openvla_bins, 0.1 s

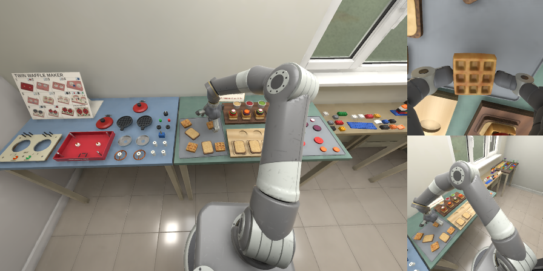R 52 -67 960, -1 59 81, -30 -77 56, 50, tips 0 -39 163, 30 104 172, 0 34 161, -30 104 171. Base. Camera 778, 0 -61 -79

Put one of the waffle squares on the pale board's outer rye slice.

142 137 119 127 132 132 60 128 128 128 128 128 128 128 128 128 128 128 128 128 128 128
